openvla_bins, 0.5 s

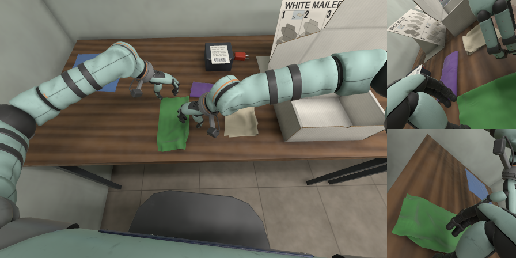R -9 -21 551, 1 47 88, -89 -40 23, 40, tips 13 14 104, 18 66 105, 3 66 105. L -94 -125 604, 1 47 88, -90 39 -20, 40, tips 13 -13 104, 18 -65 105, 4 -65 105. Base. Head 6 54. Camera 565, -1 -47 -88

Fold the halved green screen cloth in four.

125 111 135 130 154 177 125 128 128 128 128 128 128 128 128 128 105 144 120 128 101 77 125 128 128 128 128 128 128 128 128 128 128 128 128 128 128
